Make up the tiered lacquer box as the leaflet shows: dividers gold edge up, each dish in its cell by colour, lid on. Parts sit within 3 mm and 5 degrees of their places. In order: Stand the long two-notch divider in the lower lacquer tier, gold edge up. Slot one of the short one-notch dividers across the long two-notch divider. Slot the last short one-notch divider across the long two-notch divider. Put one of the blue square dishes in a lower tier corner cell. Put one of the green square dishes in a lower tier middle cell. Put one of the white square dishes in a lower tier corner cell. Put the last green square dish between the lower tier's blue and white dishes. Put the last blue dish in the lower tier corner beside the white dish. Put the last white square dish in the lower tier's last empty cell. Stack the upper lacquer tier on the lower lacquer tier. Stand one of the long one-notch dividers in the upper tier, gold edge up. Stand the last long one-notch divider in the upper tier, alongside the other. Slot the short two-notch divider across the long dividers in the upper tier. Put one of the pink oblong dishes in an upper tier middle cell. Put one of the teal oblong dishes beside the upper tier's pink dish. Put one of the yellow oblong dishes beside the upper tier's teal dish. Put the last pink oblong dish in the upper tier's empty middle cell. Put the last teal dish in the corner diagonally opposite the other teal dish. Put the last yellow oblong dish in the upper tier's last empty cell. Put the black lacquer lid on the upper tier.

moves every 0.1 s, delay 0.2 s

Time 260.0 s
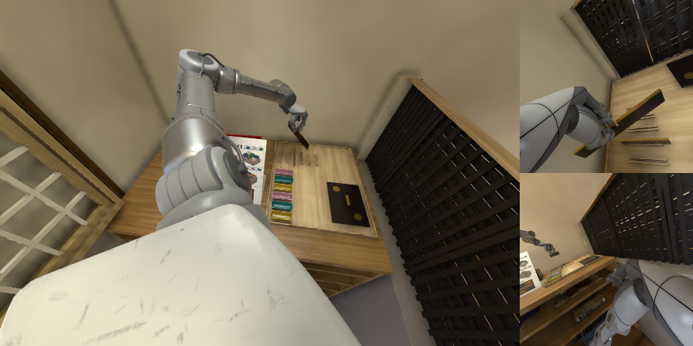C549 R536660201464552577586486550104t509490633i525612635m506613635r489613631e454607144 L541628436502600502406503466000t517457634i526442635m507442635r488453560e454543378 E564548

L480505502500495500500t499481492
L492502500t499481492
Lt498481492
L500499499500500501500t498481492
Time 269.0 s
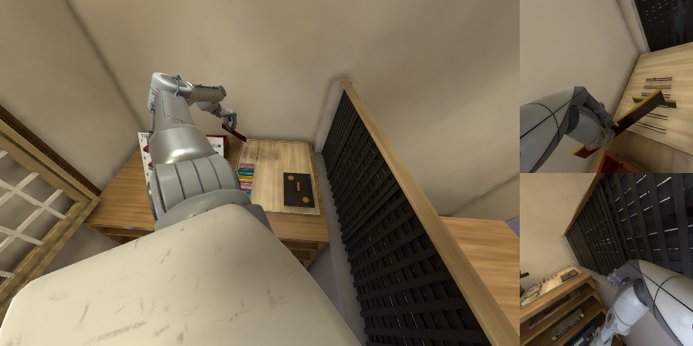C549 R536660200464552577586486550104t509490633i525612635m506613635r489613631e454607144 L454647465501600502434502425000t517457634i525442635m506443635r488453560e434556370 E564548

L464499498500483500500t493482493
L463499499501483500500t493482493
L463500499501483501500t493482493
L463501498500482501500t493482493
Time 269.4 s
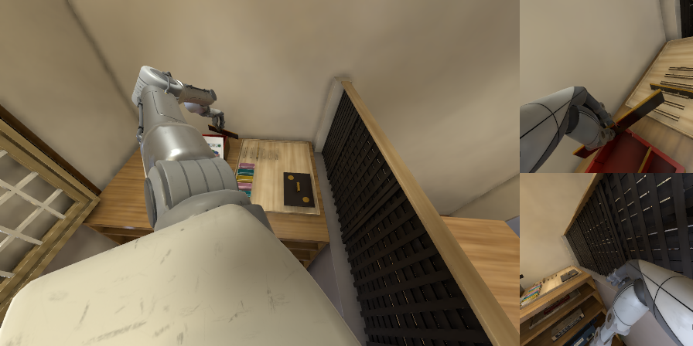C549 R536659200464552577586486550104t509490633i525612635m506613635r489613631e454607144 L438646465501600503456503410000t517457634i525442635m506443635r488453560e429551368 E564548

L462502498500483500500t493482493e495503497
L465505498500485500500t493482493e493509497
L469509498500486501500t493482493
L481514499500490501500t493482493
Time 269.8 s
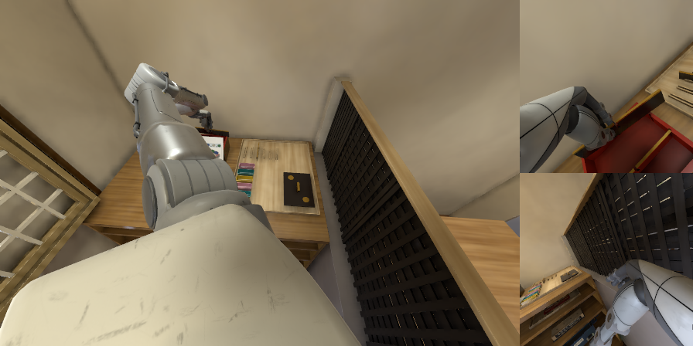C549 R536659200464552577586486550104t509490633i525612635m506613635r489613631e454607144 L421648465501600503480503402000t517457634i525442635m506443635r488453560e427552366 E564548

L495517500500494501500t493482493
L501513499500496500500t493482493
L502504499t493482493
L501500498501500501500t493482493
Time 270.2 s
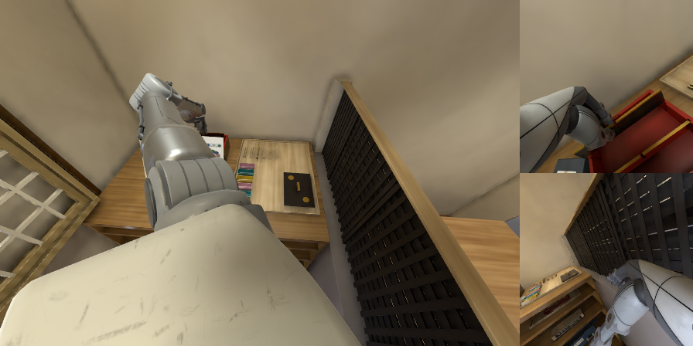C549 R536659200464552577586486550104t509490633i525612635m506613635r489613631e454607144 L416655465500600502492502400000t517457634i525442635m506443635r488453560e429557367 E564548

Lt493482493
L501498499t493482493
Lt493482493
L501492499500506500500t493482493
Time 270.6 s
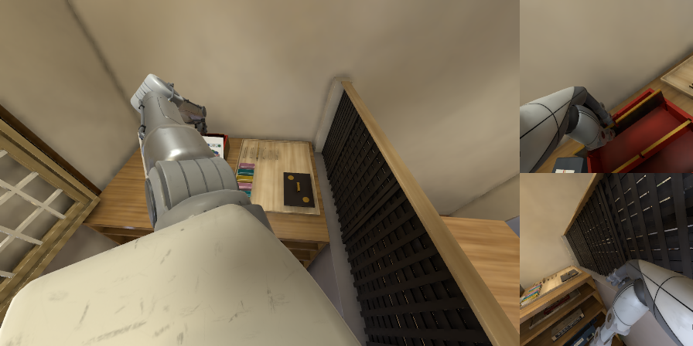C549 R536659200464552577586486550104t509490633i525612635m506613635r489613631e454607144 L416655465500600503492503400000t517457634i525442635m506443635r488453560e429557367 E564548

L500483498500514500500t493482493
L496478496500518500500t493482493
L493480494500518499500t493482493
L488486492500519499500t493482493
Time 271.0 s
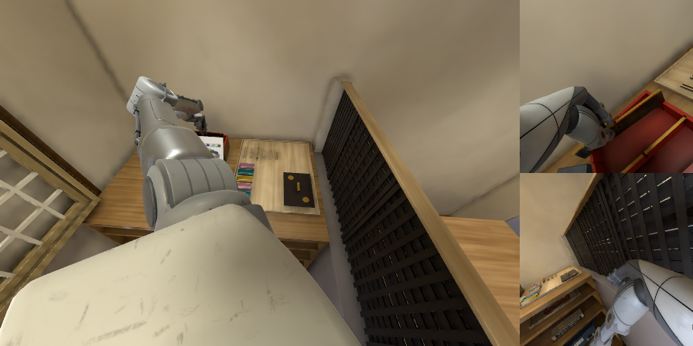C549 R536659200464552577586486550104t509490633i525612635m506613635r489613631e454607144 L416651465500600503478503402000t517457634i525442635m506443635r488453560e426558365 E564548

L484493490500518499500t493482493
L489499490500512499500t493482493
Lt493482493
L501499497500501500500t493482493
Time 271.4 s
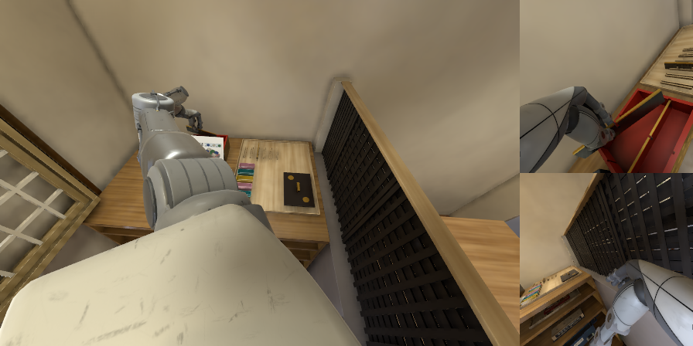C549 R536659200464552577586486550104t509490633i525612635m506613635r489613631e454607144 L410646462501600503453503412000t517457634i525442635m506443635r488453560e425567364 E564548

L502498497t493482493
Lt493482493
Lt493482493 B501501492
Lt493482493i498510496 B502504475
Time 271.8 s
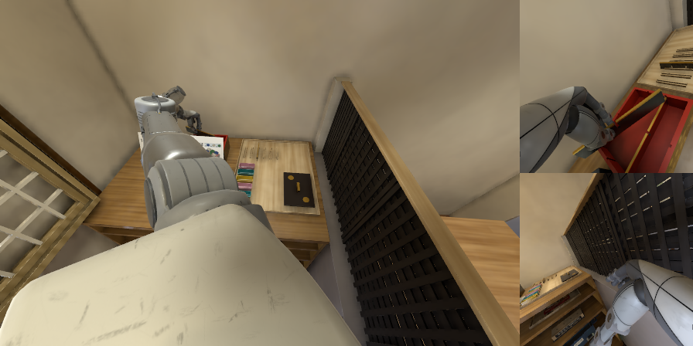C549 R536659200464552577586486550104t509490633i525612635m506613635r489613631e454607144 L410646462502600503452504412000t517457634i525442635m506443635r488453560e425567364 E564548

Lt493482493 B502508458
Lt493482493 B503510448
Lt493481493 B504510445
Lt493481493 B503508451
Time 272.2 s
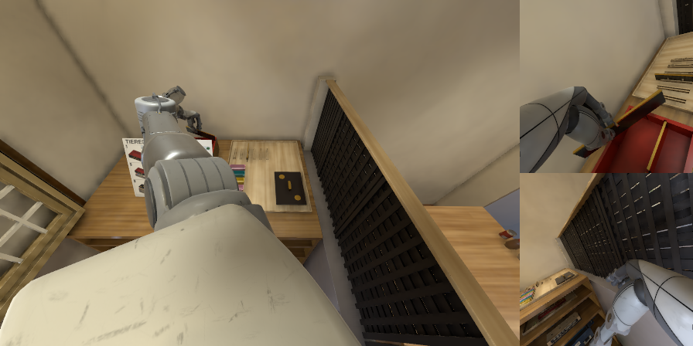C549 R536659201464552577586486550104t509490633i525612635m506613635r489613631e454607145 L410646462502600503452504412000t517458634i526442635m506443635r488453560e426568364 E564548

Lt493481492 B502506465
Lt493482492 B501503483
Lt493482492
Lt493482493
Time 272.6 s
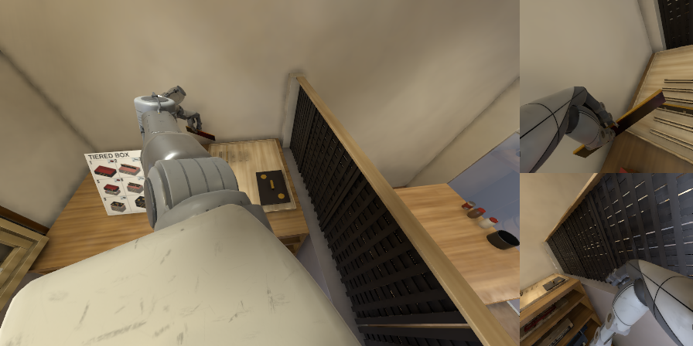C549 R536659200464552577586486550104t509490633i525612635m506613635r489613631e454607143 L409647461501600503452503412000t517457634i526442635m506442635r488453560e424567362 E564548

Lt493482493
Lt493482493
Lt493481493
Lt493481493
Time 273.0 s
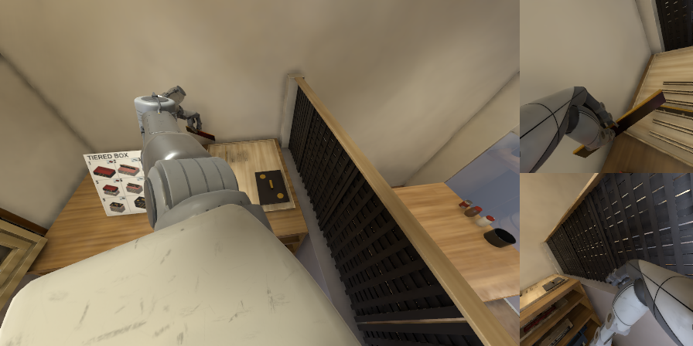C549 R536659201464552577586486550104t509490633i525612635m506613635r489613631e454607144 L410646462502600503452503412000t517458634i526443635m506443635r488453560e426567364 E564548

Lt493481493
Lt493481492
Lt493481492
L501499497t493481492
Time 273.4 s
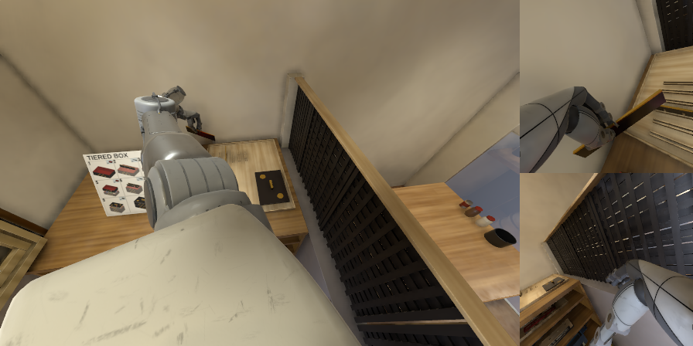C549 R536659200464552577586486550104t509490633i525612635m506613635r489613631e454607144 L410646462502600503452503412000t517457634i526442635m506443635r488453560e425567364 E564548

L492499492t493482493
L480498486t493482493
L470498480500499500500t493482493
L464498477500497500500t493482493
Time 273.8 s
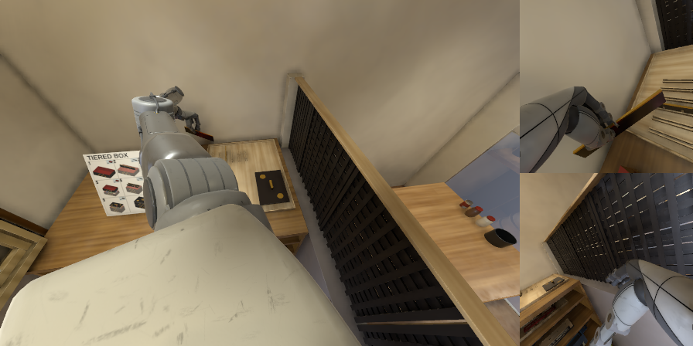C549 R536659200464552577586486550104t509490633i525612635m506613635r489613631e454607144 L405646459501600503452503412000t517457634i526442635m506443635r488453560e423567362 E564548

L463498477500491500500t493481493
L466499477500485500500t493481493e465484474
L469499478500482500500t493481492e468482475
L471499480500481500500t493481492i497510496e477483479
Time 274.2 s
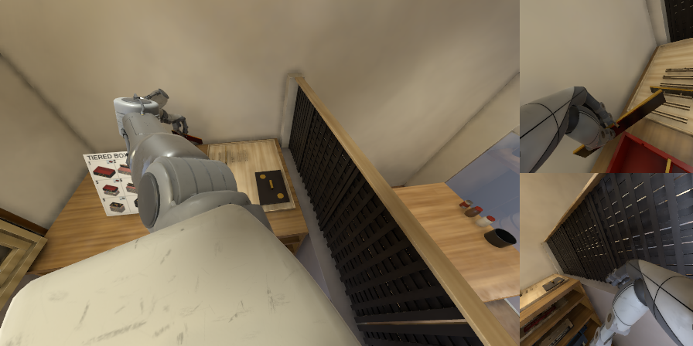C549 R536659200464552577586486550104t509490633i525612635m506613635r489613631e454607144 L389646450501600503464503407000t517457634i526442635m506443635r488453560e412563354 E564548

L472500482500481500500t493481492e484486485
L472502483501481500500t493482492e489487489
L473506483501482500500t493482492i498511495
L474509483500483501500t493482492
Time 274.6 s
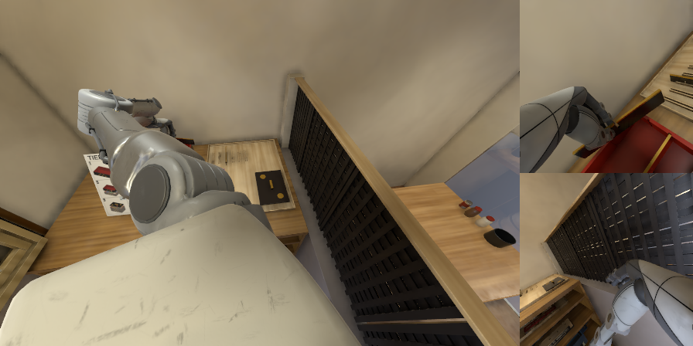C549 R536660201464552577586486550104t509490633i525612635m506613635r489613631e454607144 L375647442500600503492503400000t517457634i525442635m506443635r488453560e403556347 E564548

L484515489500487501500t493482493
L495518496500492501500t493481493
L501513500500496500500t493481493i497509496
Lt493481492
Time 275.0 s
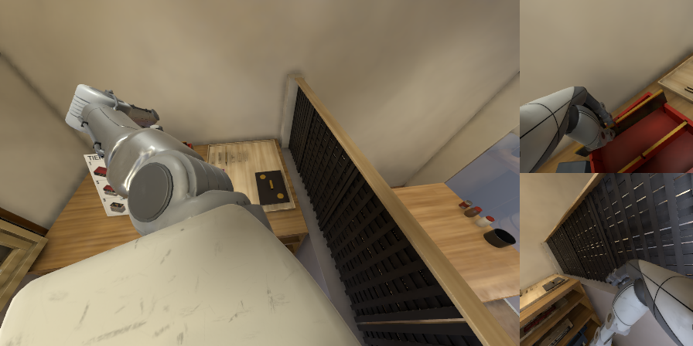C549 R536660201464552577586486550104t509490633i525612635m506613635r489613631e455607144 L367654438500600504512504401000t517458634i526443635m506443635r488453560e404556347 E564548

Lt493481492
L502498498500500501500t493481492i498510496
Lt493482493
Lt493482493
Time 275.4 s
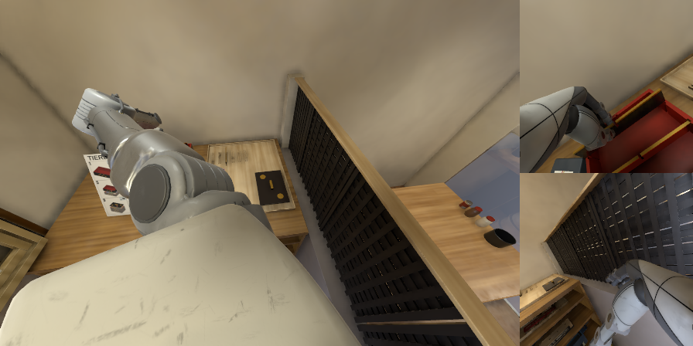C549 R536660201464552577586486550104t509490633i525612635m506613635r489613631e454607144 L367656438500600504513504401000t517457633i525442635m506443635r488453560e404557347 E564548

Lt493482493
Lt493482493
L503498500t493481493
Lt493481493
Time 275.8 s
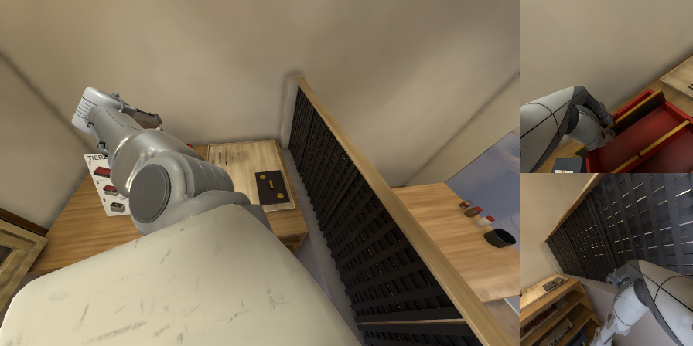C549 R536660201464552577586486550104t509490633i525612635m506613635r489613631e454607144 L367656438499600504513504401000t517458634i526443635m506443635r488453560e404557347 E564548

L503498500t493481493
Lt493481492
Lt493481492
Lt493481492
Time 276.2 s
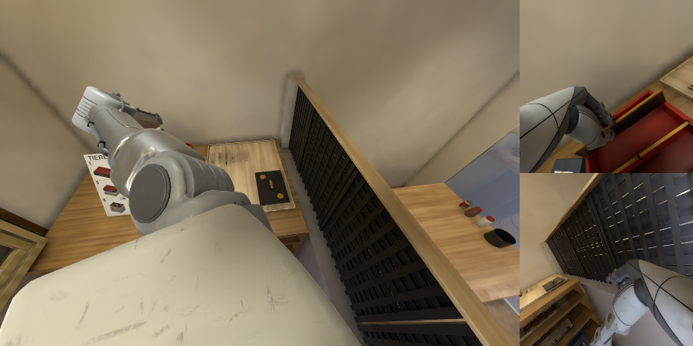C549 R536660201464552577586486550104t509490633i525612635m506613635r489613631e454607144 L368656438499600504513504401000t517457634i526442635m506442635r488453560e405557348 E564548

L501499498t493482493
L500500498499499501500t493482493
L500502499498498501500t493482493
L501505500t493481493
L502508500t493481493
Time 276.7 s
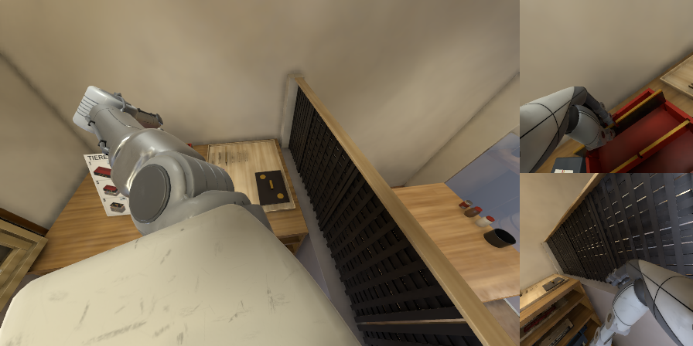C549 R536660201464552577586486550104t509490633i525612635m506613635r489613631e454607144 L367656438499600502515502401000t517457634i526442635m506443635r488453560e406557349 E564548

L502509499t493481492
L501507499t493481492
Lt493481492
L502499499t493482493
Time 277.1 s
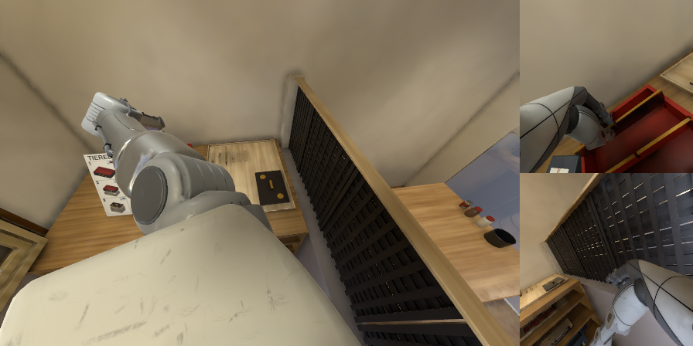C549 R536660201464552577586486550104t509490633i525612635m506613635r489613631e454607144 L367661438499600502515502401000t517457634i526442635m506442635r488453560e406562349 E564548

Lt493482493
Lt493482493
L502499499t493481493
L502500499499500500500t493481492
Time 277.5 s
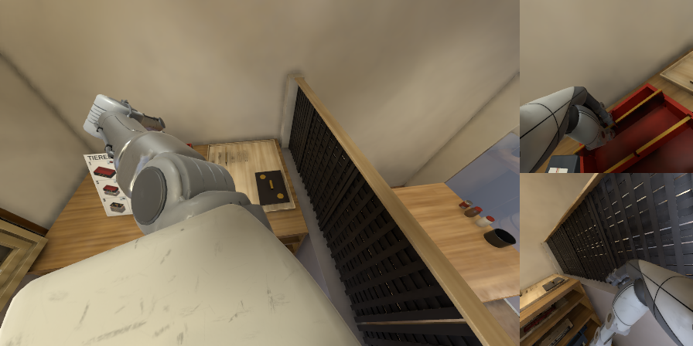C549 R536660201464552577586486550104t509490633i525612635m506613635r489613631e454607144 L367661438499600502515502401000t517457634i526442635m506442635r488453560e406562349 E564548

L502502498t493481492
L502505498t493481492
L502507499t493482492
L502508499t493482493
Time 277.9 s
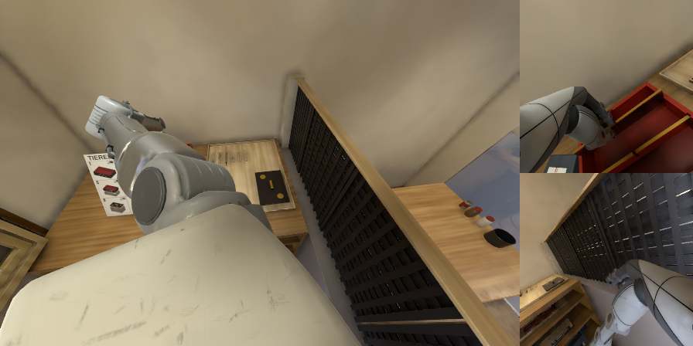C549 R536660201464552577586486550104t509490633i525612635m506613635r489613631e454607144 L367662438499600501515501401000t517457634i526442635m506442635r488453560e407564349 E564548

L501507499t493481493
L502507499t493481493
L501507498t493481492
L502507499t493481492
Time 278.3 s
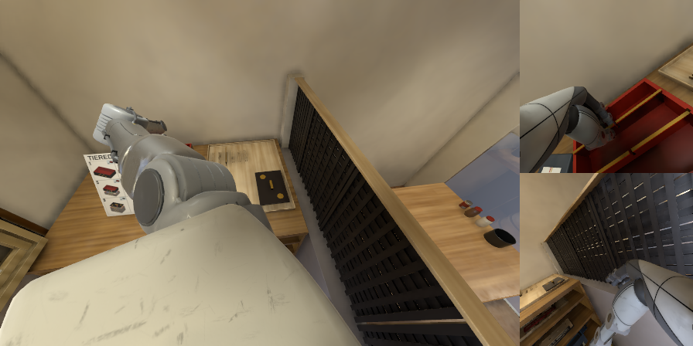C549 R536660201464552577586486550104t509490633i525612635m506613635r489613631e454607144 L367666438499600501515501401000t517457634i526442635m506443635r488453560e408569349 E564548

L502506499t493481492
Lt493481493
Lt493481492
Lt493481492
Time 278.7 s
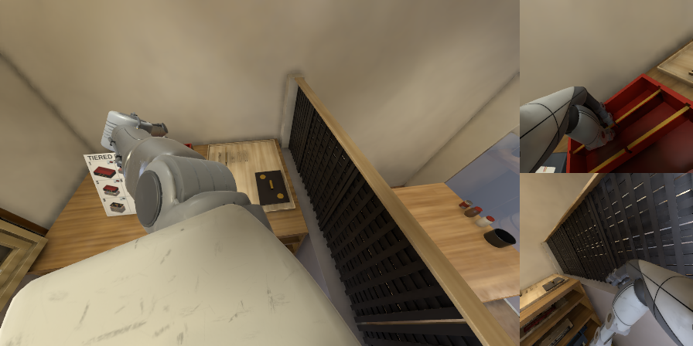C549 R536660201464552577586486550104t509490633i525612635m506613635r489613631e454607144 L367669438499600501515501401000t517457634i526442635m506443635r488453560e409572349 E564548

L501499499t493481492
Lt493481493i497511496
Lt493481493
Lt499508500i500496501m500496500
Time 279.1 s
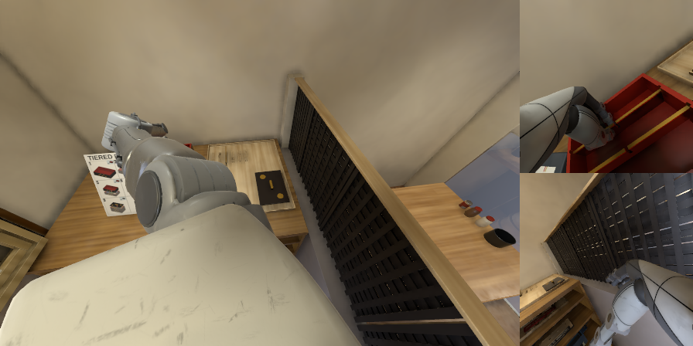C549 R536660201464552577586486550104t509490633i525612635m506613635r489613631e454607144 L367669438499600501515501401000t517457634i526442635m506443635r488453560e409572349 E564548

Lt499505499i499496501
Lt500503498i499496501m499495500
Lt499504499i500496500m500495500
Lt500502500i501496500m500496500
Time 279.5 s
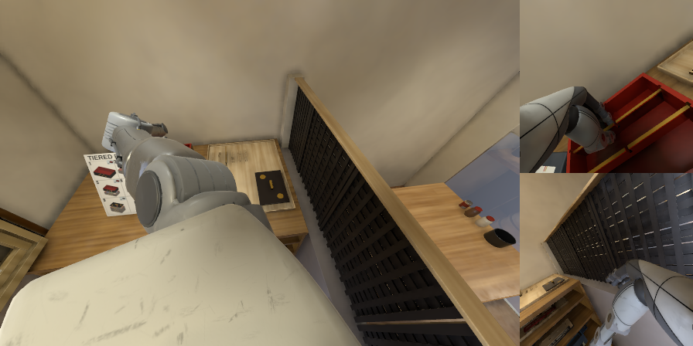C549 R536660201464552577586486550104t509490633i525612635m506613635r489613631e454607144 L367669438499600501515501401007t517462633i525439636m506439635r488453560e409573349 E564548

Lt500502501i501496500
Lt500500502
Li500499499
hold
